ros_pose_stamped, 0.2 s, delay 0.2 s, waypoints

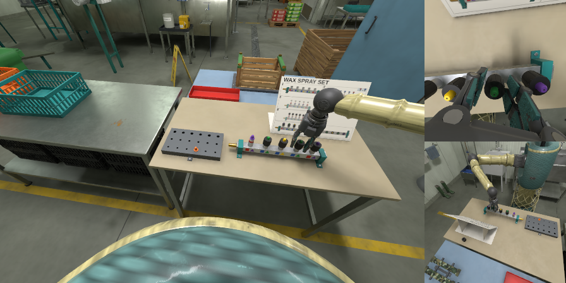R 665 -314 67, 0 1 -100, -39 -92 -1, 43. Base. Camera 128 10 618, 66 10 -74, 15 -99 0
pose: {position: {x: 0.6648, y: -0.3140, z: 0.0668}, orientation: {x: -0.980, y: 0.198, z: 0.001, w: 0.007}}
gripper: {position: 0.0432}
base: {forward: 0.0000, left: 0.0000, turn_left: 0.000}

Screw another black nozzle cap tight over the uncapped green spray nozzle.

pose: {position: {x: 0.6650, y: -0.3136, z: 0.0668}, orientation: {x: -0.992, y: 0.127, z: 0.001, w: 0.007}}
gripper: {position: 0.0425}
base: {forward: 0.0001, left: 0.0000, turn_left: 0.000}
